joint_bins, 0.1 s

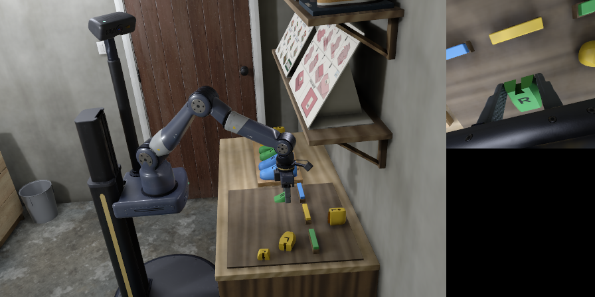R joints 22 52 59 0 68 -20, 593 -212 104, 0 0 -100, -2 -100 0, 46. Torso joints 498. Base. Camera 438 -1531 1005, -5 89 -45, 99 0 -10

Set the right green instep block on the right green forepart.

121 123 133 128 128 135 84 128 128 128 128
